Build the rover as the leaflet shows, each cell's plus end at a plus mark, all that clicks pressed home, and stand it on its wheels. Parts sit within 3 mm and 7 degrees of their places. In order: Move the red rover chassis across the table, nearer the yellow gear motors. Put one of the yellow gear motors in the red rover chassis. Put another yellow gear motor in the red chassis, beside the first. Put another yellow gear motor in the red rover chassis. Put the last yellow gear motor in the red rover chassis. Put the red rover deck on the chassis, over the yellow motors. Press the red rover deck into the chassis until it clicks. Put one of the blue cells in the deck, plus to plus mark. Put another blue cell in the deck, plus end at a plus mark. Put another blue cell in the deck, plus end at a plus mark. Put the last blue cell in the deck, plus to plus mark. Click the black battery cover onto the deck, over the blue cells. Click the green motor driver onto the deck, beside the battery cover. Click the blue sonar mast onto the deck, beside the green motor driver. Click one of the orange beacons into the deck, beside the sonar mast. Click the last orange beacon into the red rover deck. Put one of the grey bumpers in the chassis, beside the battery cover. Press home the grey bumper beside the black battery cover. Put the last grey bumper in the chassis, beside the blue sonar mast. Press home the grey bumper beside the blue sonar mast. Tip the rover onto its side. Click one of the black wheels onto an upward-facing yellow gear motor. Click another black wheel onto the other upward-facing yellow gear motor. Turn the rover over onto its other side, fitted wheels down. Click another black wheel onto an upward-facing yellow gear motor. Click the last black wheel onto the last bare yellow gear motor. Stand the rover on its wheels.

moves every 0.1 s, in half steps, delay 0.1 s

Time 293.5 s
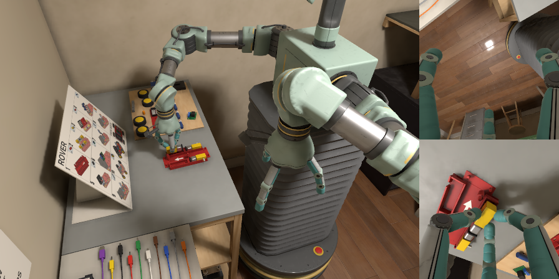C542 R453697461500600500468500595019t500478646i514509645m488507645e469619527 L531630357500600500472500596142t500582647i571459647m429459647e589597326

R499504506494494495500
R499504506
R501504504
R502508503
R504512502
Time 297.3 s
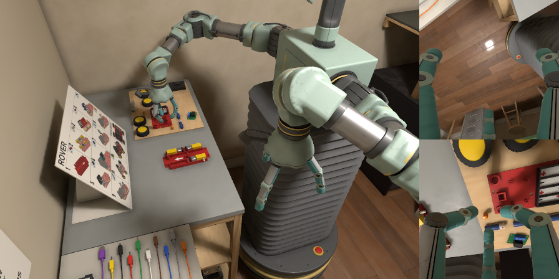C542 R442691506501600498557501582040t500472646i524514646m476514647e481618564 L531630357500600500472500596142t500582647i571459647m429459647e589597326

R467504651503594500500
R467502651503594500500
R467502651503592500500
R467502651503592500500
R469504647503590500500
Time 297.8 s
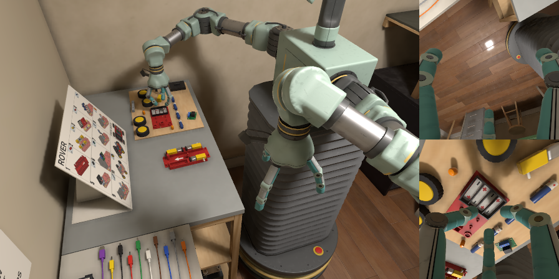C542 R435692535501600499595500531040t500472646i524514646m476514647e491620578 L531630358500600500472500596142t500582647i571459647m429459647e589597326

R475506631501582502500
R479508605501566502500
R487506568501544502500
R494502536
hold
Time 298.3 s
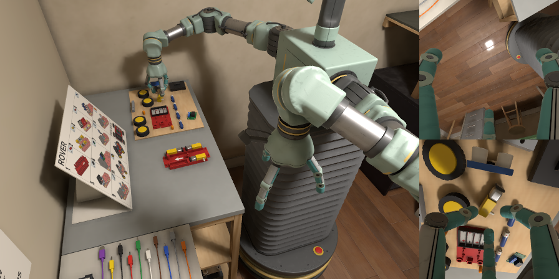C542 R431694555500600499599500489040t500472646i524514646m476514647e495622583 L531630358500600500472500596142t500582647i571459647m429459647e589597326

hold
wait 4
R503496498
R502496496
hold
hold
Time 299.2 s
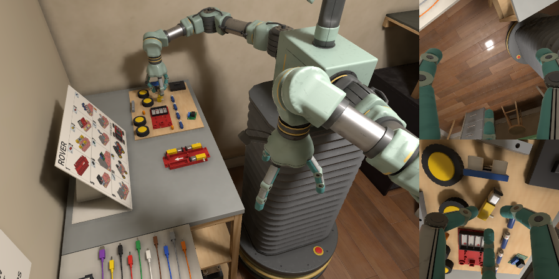C542 R431694555500600500599500488040t500472646i524514646m476514647e495622583 L531630358500600500472500596142t500582647i571459647m429459647e589597326

hold
hold
R503518500
R504536499
R504546499
R504542499500502500500
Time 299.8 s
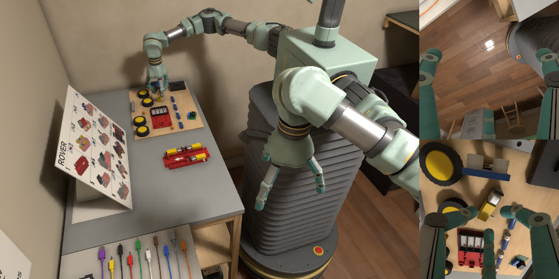C542 R431696555500600500599500489040t500472646i524514646m476514647e495623583 L531630358500600500472500596142t500582647i571459647m429459647e589597326

R503526500
hold
R502502499
Rt500504500i497499500m504498500
Rt500510500i491495500m509495500
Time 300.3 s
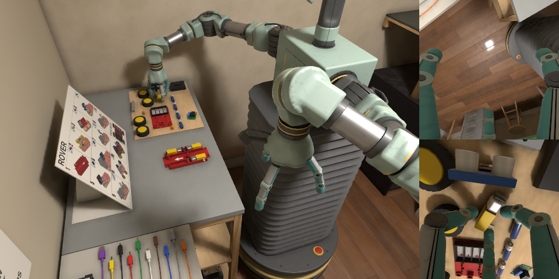C542 R432702555500600500599500488039t500472646i524514646m476514647e495625582 L531630358500600500472500596142t500582647i571459647m429459647e589597326

Rt500503499i496498499m504498498
Rt500501500i499499500m502499500
Rt500502500i499500500m502499500
Rt500506498i495497498m506496498
Rt500509497i490494496m510494495
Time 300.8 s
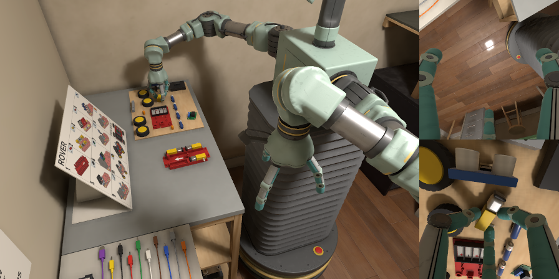C542 R432702555500600500599500488029t500478646i519511646m481511647e495625582 L531630358500600500472500596142t500582647i571459647m429459647e589597326

Rt500509497i490494496m511493495
Rt500509497i494495498
Rt500509496i498497499m507492496
Ri499497499m505491497
hold
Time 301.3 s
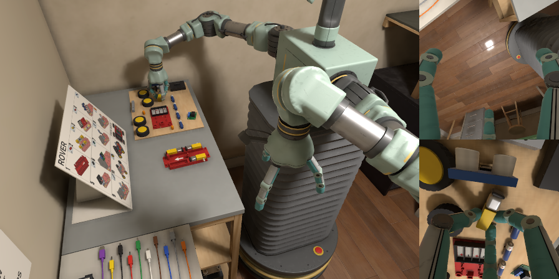C542 R432702555500600500599500488020t500479646i513509644m486511645e495625582 L531630358500600500472500596142t500582647i571459647m429459647e589597326

hold
R503478500t500514494i494493496m510487493
R503458498t500516493i492492495m512486491
R506438484500504500500t500517492i491491494m513485490
R512430465500510500500i493491495m512485491
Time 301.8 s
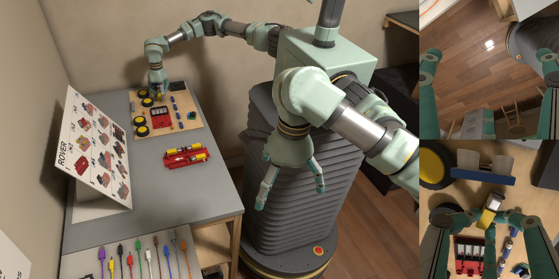C542 R432698555500600500599500488018t500479646i511508644m486510645e495623582 L531630358500600500472500596142t500582647i571459647m429459647e589597326

R521444426500522500500
R528464392500532500500m511484492e475484476
R536482364500540500500
R539490355500544500500i495492496m510484491
R541492351499544498500
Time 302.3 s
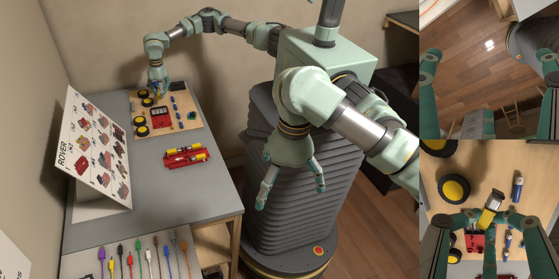C542 R436690537500600500595500470018t500479646i511508643m487510645e491620578 L531630358500600500472500596142t500582647i571459647m429459647e589597326

R541492351499544498500
R541492351499544498500i496492497m510483491
R541494351500546500500
R540494349500546500500
R543494349500546500500i497492497
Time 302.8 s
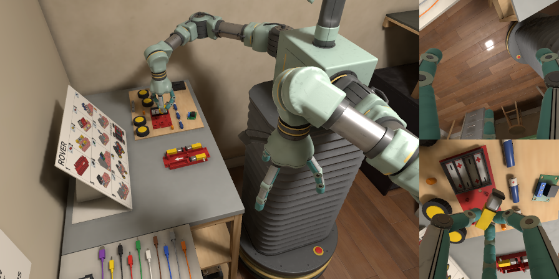C542 R443689508500600500582500443018t500479646i511508644m486509645e481623564 L531630358500600500472500596142t500582647i571459647m429459647e589597326

R541494351499544498500
R541494351499544498500i498492497m509483491
R540492349498544501500
R541494351498546501500
R541492351498546501500i499491498
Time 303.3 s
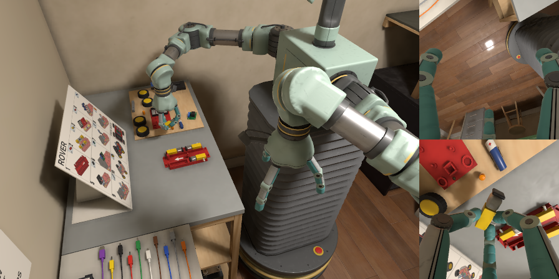C542 R450689478500600500561500421018t500479646i511508644m486509645e472626542 L531630357500600500472500596142t500582647i571459647m429459647e589597326

R541494353499546498500
R540502356500546500500
R537516366500544500500
R529540399498532501500
R518554436t499519491i500491498m509484492
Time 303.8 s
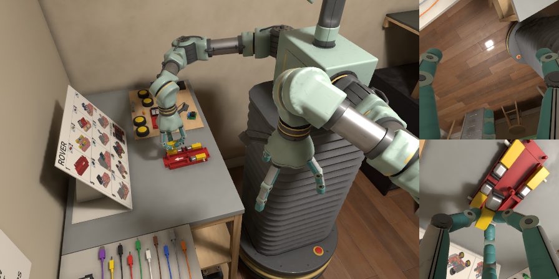C542 R457689451500600500537500407018t500479647i512507644m486509645e470629521 L531630357500600500472500596142t500582647i571459647m429459647e589597326

R509548471
R506528491
hold
hold
hold
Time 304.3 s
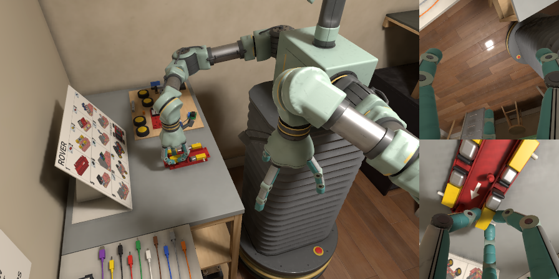C542 R459697443500600499529499404018t500479647i512507644m486509645e470635513 L531630358500600500472500596142t500582647i571459647m429459647e589597326

R501498502500500500500
hold
hold
R500502503502508499500
R498506501503512498500
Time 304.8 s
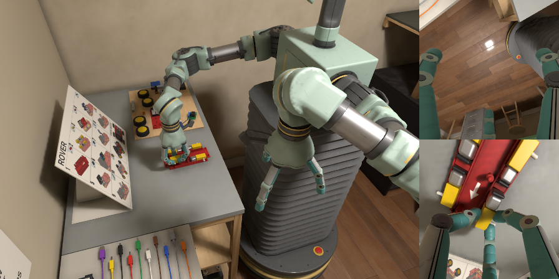C542 R459697443500600500529500404018t500479647i512507644m486509645e471635513 L531630357500600500472500596142t500582647i571459647m429459647e589597326

R498506501504512499500
R498504501
R500506500502504499500
R501510502
R501510502
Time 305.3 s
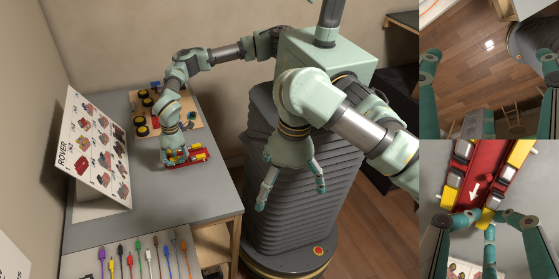C542 R459699443501600502523501403018t500479647i512507644m486509645e471636511 L531630357500600500472500596142t500582647i571459647m429459647e589597326

hold
R501502502
hold
hold
R502498503
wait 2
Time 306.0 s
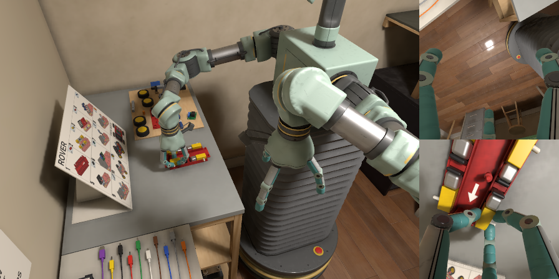C542 R458700443501600502523501403018t500479647i512507644m486509645e471637511 L531630357500600500472500596142t500582647i571459647m429459647e589597326

R501496504
R502498506
hold
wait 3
R501500502t499526485i497488495m512483489
R501504502t499523488i493489494m515488490
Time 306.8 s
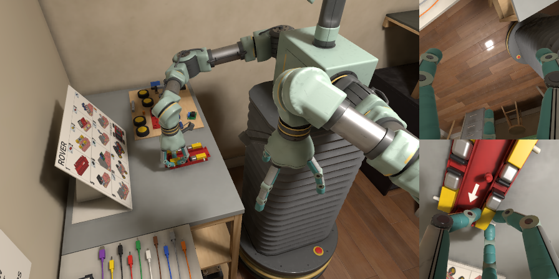C542 R459700443501600502523501403018t500479646i512507644m486509645e471637512 L531630357500600500472500596142t500582647i571459647m429459647e589597326

R501506502t500508497i498496498m505494497
Rt500498500i501500500m499500500
Rt500497500i502501500m497500500
Rt500497500i504501500m496501500
Rt500497500i504502500m496501500
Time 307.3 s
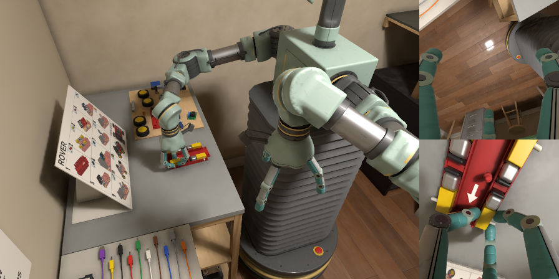C542 R458701443502600502523501403023t500475647i513509644m485511645e471638511 L531630357500600500472500596142t500582647i571459647m429459647e589597326

Rm496501500
Rt500499500m498500500
Rt500501500m499500500
hold
hold
R501474504
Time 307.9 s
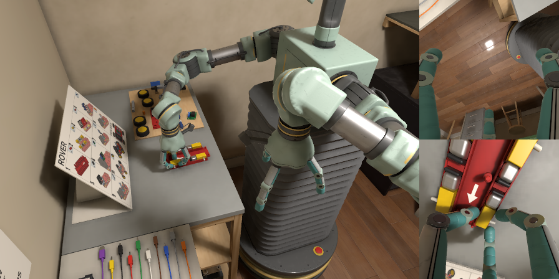C542 R458701443502600502523501403028t500475647i516510644m482512645e471638511 L531630357500600500472500596142t500582647i571459647m429459647e589597326

R501450504t500497500i506503501m496502501
R498424511500496500500t500488500i515508502m487507501
R495418523500490503500t500480500i521512502m480511501
R482436557497472507500i518510501m483509501
R469462595497452510500
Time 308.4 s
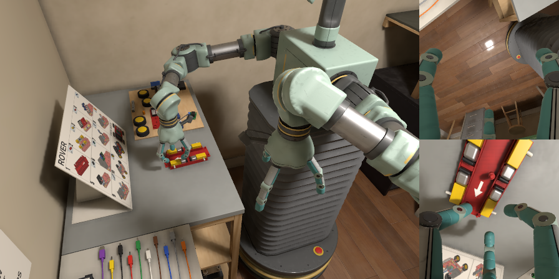C542 R458691445501600502526501404062t500459647i532519647m467519646e470632513 L531630357500600500472500596142t500582647i571459647m429459647e589597326

R459486625498434514500t500497500
R454496638499426516500m498501500
R451502642500424517500
R451502642503424518500
R453504644506426518500
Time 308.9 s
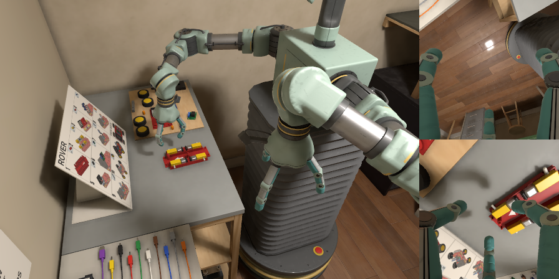C542 R448689471490599498569506428076t500454647i540523646m460523647e472625541 L531630358500600500472500596142t500582647i571459647m429459647e589597326

R454504643506426518500
R453504644507426520500
R453502644509424520500
R453502644511424522500
R453504644513426522500e561488599
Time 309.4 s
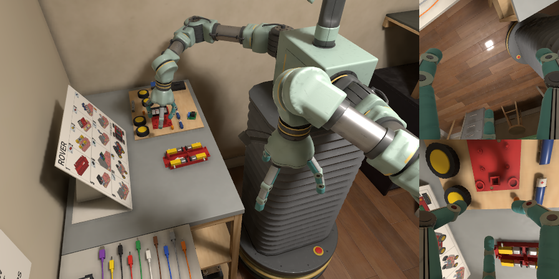C542 R438690499479598495594519471076t500454647i540523646m460523647e482622565 L531630358500600500472500596142t500582647i571459647m429459647e589597326

R451504642515426521500
R452504640516430523500
R460510619514440520500
R469518595512452516500
R481516560509470509500
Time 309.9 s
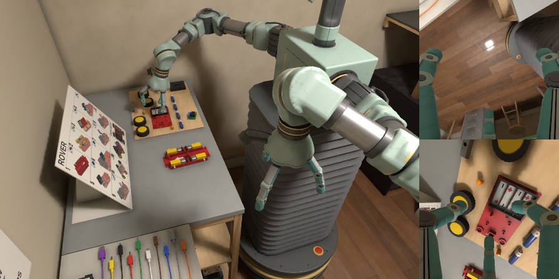C542 R429691523469595492594532513076t500454647i540523646m460523647e492621579 L531630358500600500472500596142t500582647i571459647m429459647e589597326

R492510530505484507500
R498502511502494503500
hold
hold
hold
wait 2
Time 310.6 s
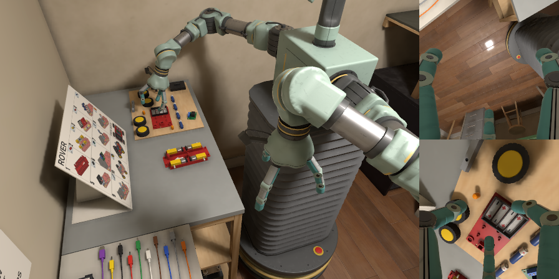C542 R428693528467594491591534523076t500454647i540523646m460523647e495622583 L531630358500600500472500596142t500582647i571459647m429459647e589597326

R502498496
hold
hold
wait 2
R503516500
R502534499
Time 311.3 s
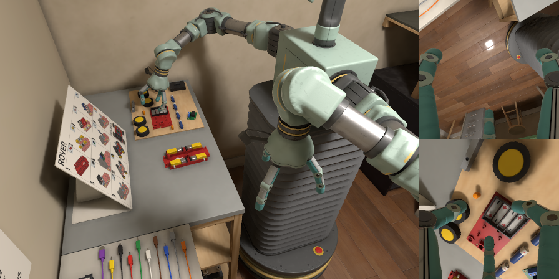C542 R428693528467594491591534523076t500454647i540523646m460523647e495622583 L531630358500600500472500596142t500582647i571459647m429459647e589597326

R502546499
R502542499
R503528500
R501514502
hold
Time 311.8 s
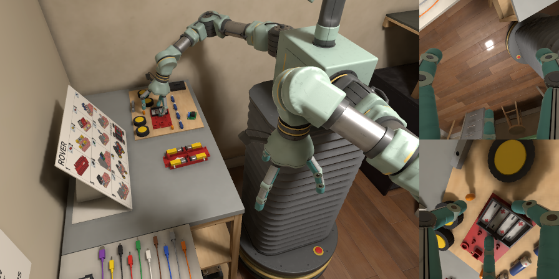C542 R428701528467594491591534523076t500454647i540523646m460523646e495626582 L531630358500600500472500596142t500582647i571459647m429459647e589597326

Rt500504500i497498500m503498500
Rt500505500i496497500m504498500
Rt500505500i496497500
Rt500505500i496498500m505498500
Rt500505500i500501500
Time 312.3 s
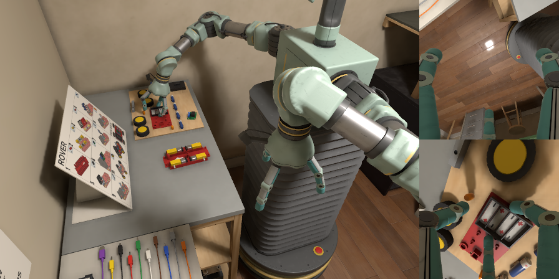C542 R428701528467594491591534523069t500459647i537521647m462520646e494626582 L531630358500600500472500596142t500582647i571459647m429459647e589597326

Rm505499501
hold
Rt500503499i495498499m504500500
Rt500506498i490495498m507497498
Rt500508497i487493497m511495497
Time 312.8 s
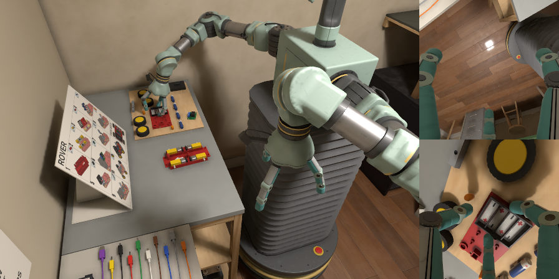C542 R428701528467594491591534523062t500465646i537521646m465519646e494626582 L531630358500600500472500596142t500582647i571459647m429459647e589597326

hold
Rt500503500
Rt500492502i495501500m503503501
Rt500492503i494501501
Ri493501501m503504502
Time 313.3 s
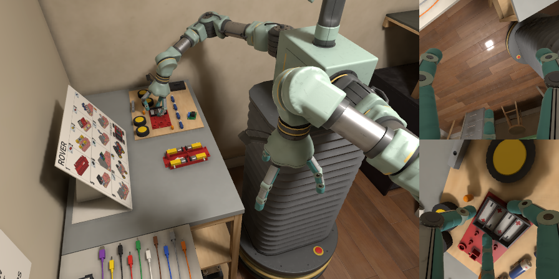C542 R427701528467594491591534523060t500465646i536519647m466516646e494626582 L531630358500600500472500596142t500582647i571459647m429459647e589597326

Ri492500500m504504501
Ri491500500m505504501
R503498500i491500499m505504500
R503482500i490499499m506504500
R504462499i490499498
R509436491499504498500i489498497m507503499
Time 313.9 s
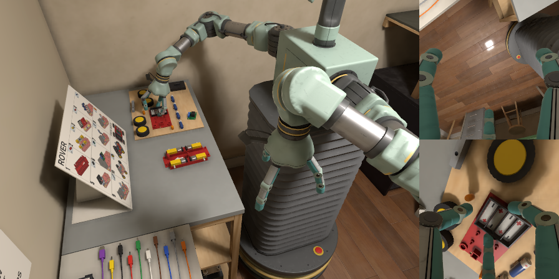C542 R428699528467594491591534523063t500463647i535520648m465521648e495625582 L531630358500600500472500596142t500582647i571459647m429459647e589597326

R519422479500514497500m508501498
R541434447500534493500i489497497m510499498e475468476
R565458415497556490500i489497497m511498498e455476451
R582478391498572487500i488497497m512497498e438482424
R590490382499580488500m512497497
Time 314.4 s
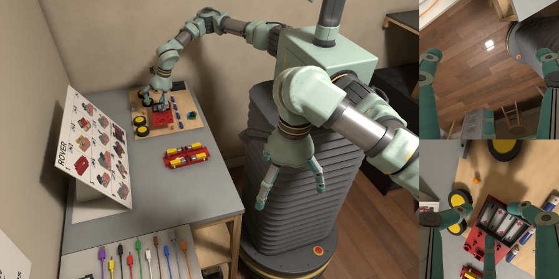C542 R436689517470595498595530500063t500463647i535519647m464522648e490620577 L531630358500600500472500596142t500582647i571459647m429459647e589597326

R594492377500582490500i487497497m513496497
R596494376503584493500i487497496m514496497
R596494376502584496500i486497496m514496497
R597494377503586498500i485497496m515496497
R597494377506586501500
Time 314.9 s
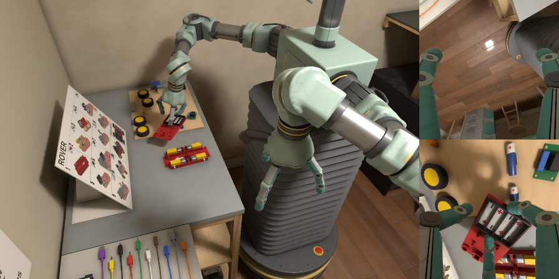C542 R454688493478597514582526449062t500463647i535519647m464520647e476620553 L531630357500600500472500596142t500582647i571459647m429459647e589597326

R596494376507584503500i484497496m516496497
R596494376508584504500m516497496
R592498381507580507500i483497495m517497496
R577512401507568507500m518497496
R558526427507550507500i482497495e500524390
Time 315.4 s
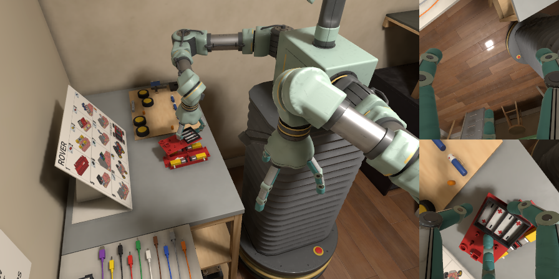C542 R472688469487595529542532415061t500463647i535519647m465518647e469624521 L531630357500600500472500596142t500582647i571459647m429459647e589597326

R536526457503530505500i481497495m518497496e503514432
R519516482i480496495m518498496e502500464
R508506494498506501500m519498496e501500487
Ri479496494
Ri478496494m520498496
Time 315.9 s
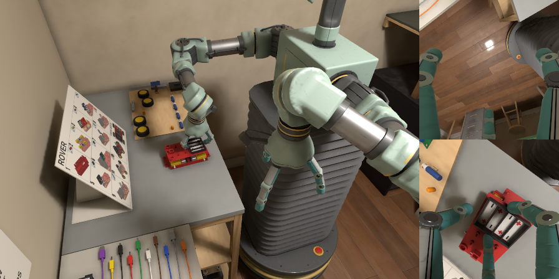C542 R476692464489594532529534411061t500463647i535519647m465518647e469626513 L531630357500600500472500596142t500582647i571459647m429459647e589597326

R501496502
R501496502500500500500i477496494m521498495
hold
R502500503500502500500i476495493m522498495
R501506502498504501500i475495493
R503508500497504502500
Ri474495492m523498494
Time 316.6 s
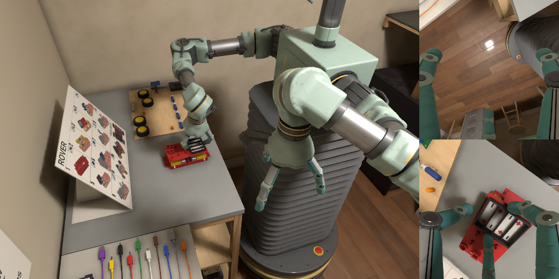C542 R476692463490594532528534410061t500463647i535519647m466518647e469626513 L531630357500600500472500596142t500582647i571459647m429459647e589597326

R503506500
R501510502i473495492m524498494
R501514502i472494492
Ri472494491
Ri471494491m525498493
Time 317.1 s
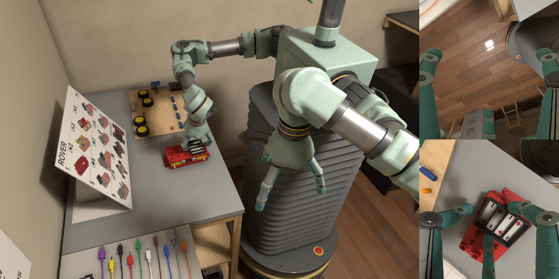C542 R476695463489594532527533410061t500463647i535519647m466518647e470628513 L531630357500600500472500596142t500582647i571459647m429459647e589597326

hold
Ri470494490m526499493
hold
Ri469493490
Rm527499493
Ri468493489m527499492
R501496504m528499492
Ri467493488
hold
Ri466493488m529499492
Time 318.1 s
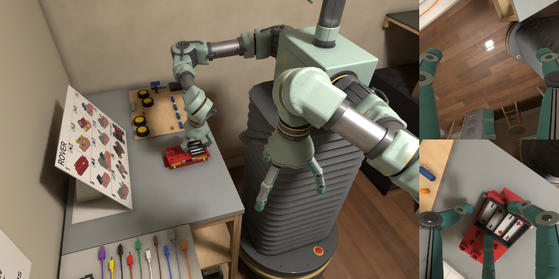C542 R476695463489594531527533410061t500463647i535519647m466518647e470628513 L531630357500600500472500596142t500582647i571459647m429459647e589597326

R501498502i466492487
Ri465492487
Rm530499491
Ri464492486
R501500502
R501502502t500495500i467494487m527501492
R501502504
Ri467494487m526502492
Rt500496500i469496488m524503493
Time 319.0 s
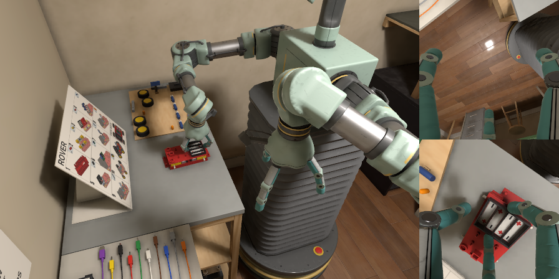C542 R476696463489594531527533410064t500460647i535520647m465519647e470629513 L531630357500600500472500596142t500582647i571459647m429459647e589597326

R501496504i470496488
R502496506t500495500i473497489m521504494
R500494507i475496490
Ri476496491m520503495
Ri477496492
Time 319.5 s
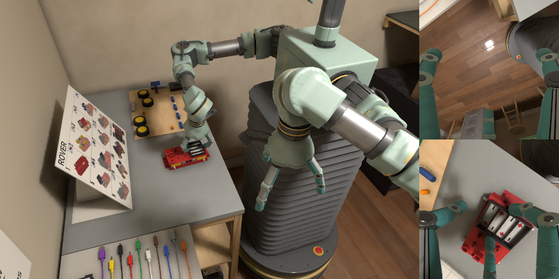C542 R476695464489594531527533410071t500454647i534523646m464524646e470628514 L531630357500600500472500596142t500582647i571459647m429459647e589597326

R501496504i478496492m519501496
Ri479496493
Ri480495494m518500497
Ri481495494m517499497
Ri482495494m516499497
Ri483495495
Rm515499498
Ri485495496m514498498
Ri486496496m513498498
Ri487496497
Rm512498499
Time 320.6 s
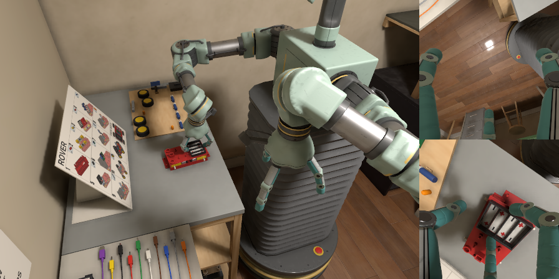C542 R476695464489594531527533410072t500453647i535523646m464525646e470628514 L531630357500600500472500596142t500582647i571459647m429459647e589597326

Ri489496498m511497499
Rm510497499
Ri490497498m509497499
Ri491497499m508497500
R501498502t500499500i493498499m506498500
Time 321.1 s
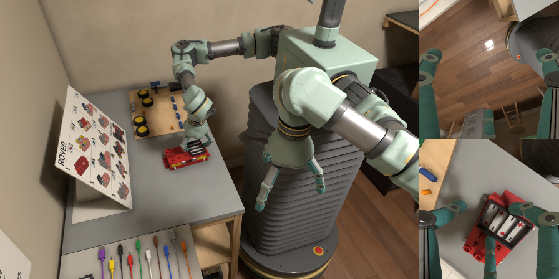C542 R476695464489594531527533410071t500453647i535522646m464524647e470628514 L531630357500600500472500596142t500582647i571459647m429459647e589597326

Ri495499499m505498500
R503498500i496499499m504499499
Ri497500500m503499500
Ri498500500m502499500
Ri499501500m501499500
Ri500501500m500499500
Ri502501500m499500500
